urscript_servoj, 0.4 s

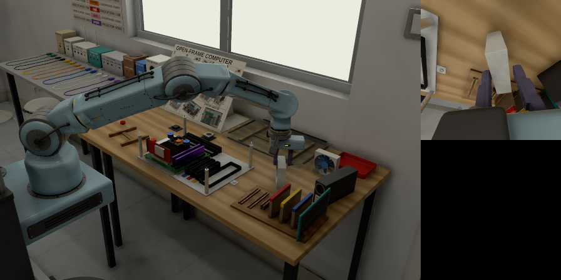R joints 48 64 24 57 -46 75 -84, 592 -422 82, 0 0 -100, 60 -80 0, 32. Torso joints 475. Base. Camera -375 -1028 742, 65 60 -46, 68 -73 0
servoj([0.8459, 1.1114, 0.4247, 0.9925, -0.7965, 1.3116, -1.4643])
rq_move(141)
set_torso([0.475])
set_base([0.000, 0.000, 0.0000])

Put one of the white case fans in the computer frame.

servoj([0.8439, 1.1239, 0.4227, 0.9834, -0.7962, 1.3053, -1.4639])
